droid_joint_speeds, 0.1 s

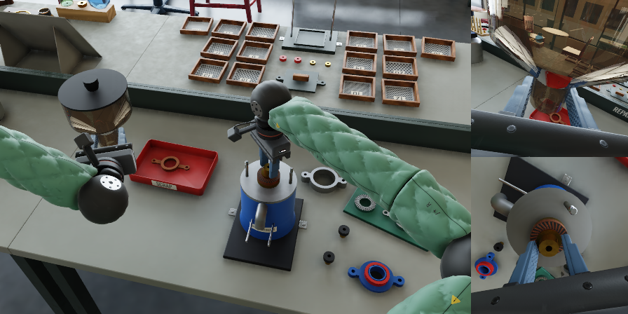R joints 105 38 -99 96 -78 89 103, 815 -144 216, 0 0 -100, 71 70 0, 35. L joints 133 36 -121 137 -138 109 -58, 669 180 371, 86 48 -16, 49 -87 0, 47. Torso joints 506. Base. Camera 103 -318 1016, 65 24 -72, 31 -95 -4

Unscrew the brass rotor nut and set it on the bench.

[-0.04, 0.00, 0.05, -0.01, -0.03, 0.03, -1.10, 1.00, 0.00, 0.00, 0.00, 0.00, 0.00, 0.00, 0.00, 0.66, 0.000, 0.000, 0.000, 0.00]
